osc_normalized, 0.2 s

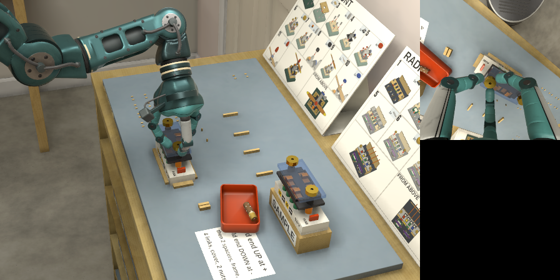R 506 -172 939, 0 1 -100, 39 92 0, 26, tips 0 -22 152, 18 10 151, -18 10 151. Base. Camera -173 -954 1737, 56 57 -61, 72 -69 2

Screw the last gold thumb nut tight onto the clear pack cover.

[-0.002, 0.002, 0.000, 0.006, -0.003, 0.629, 0.61, 0.000, -0.008, 0.007, 0.009, 0.004, 0.003, -0.011, 0.006, 0.007, 0.000, 0.000, 0.000]
